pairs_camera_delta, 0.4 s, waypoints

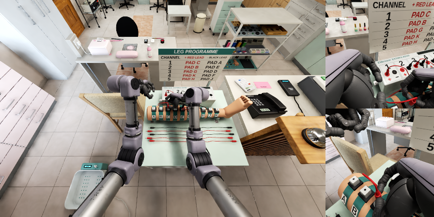R 35 -13 703, -51 69 51, -44 -72 53, 0, tips 15 36 108, 22 56 110, 5 46 62, -12 43 56, -28 41 51. L -56 -82 636, 58 54 61, -5 77 -64, 9, tips 16 -30 109, 22 -63 109, 5 -44 74, -11 -40 66, -27 -38 60. Base. Head 0 60. Camera 1579, 0 -50 -87

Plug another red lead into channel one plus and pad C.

R: position x=+0 y=+8 z=+8 rotation rx=-0.2 ry=+0.0 rz=-0.1 grip=+1 thumb thumb_x=+4 thumb_y=+19 thumb_z=-11 index index_x=-1 index_y=-19 index_z=-13 middle middle_x=+0 middle_y=+0 middle_z=+0 ring ring_x=+0 ring_y=+0 ring_z=+0 little little_x=+0 little_y=+0 little_z=+0 | L: position x=+0 y=+0 z=+0 rotation rx=+0.0 ry=+0.1 rz=+0.0 grip=-1 thumb thumb_x=+0 thumb_y=+0 thumb_z=+0 index index_x=+0 index_y=+0 index_z=+0 middle middle_x=+0 middle_y=+0 middle_z=+0 ring ring_x=+0 ring_y=+0 ring_z=+0 little little_x=+0 little_y=+0 little_z=+0 | base forward=+0 left=+0 turn_left=+0.0 | head pan=+0.2 tilt=+0.0
